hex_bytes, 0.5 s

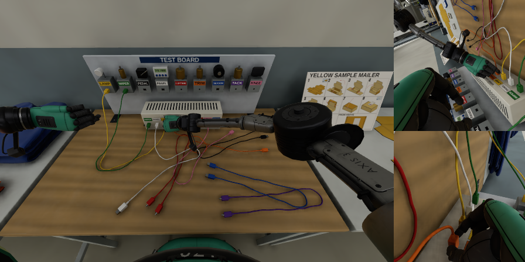R -118 507 518, -4 61 79, -99 9 -12, 7, tips 18 32 124, 16 63 126, 7 45 63, -10 44 56, -22 42 51. L -366 321 378, 29 37 88, -94 -6 33, 12, tips 16 -28 124, 15 -66 125, 7 -43 74, -10 -40 66, -22 -39 59. Base. Head 0 43. Camera 565, 0 73 69, 100 0 0

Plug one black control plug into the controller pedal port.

83882857C83E7F7840E0E7EC7E68067F380A8037FA7F98538037D885D8037DC850800800800800800800DFF800800800800800800800800800800800800800800800800800800800800
